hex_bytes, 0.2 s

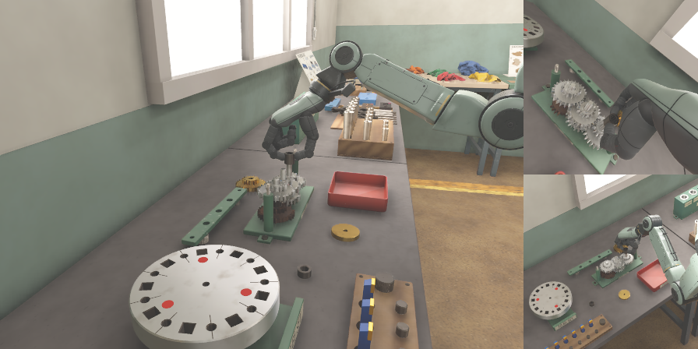R 62 294 831, -3 100 -8, -100 -2 3, 8, tips 22 36 129, 24 74 130, 8 53 77, -14 50 69. Base. Camera 395, 0 37 93, 100 1 0

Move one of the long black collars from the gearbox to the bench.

7D28366D07FA7FE836FFF80080080080080080080080080080080C7F6800800800
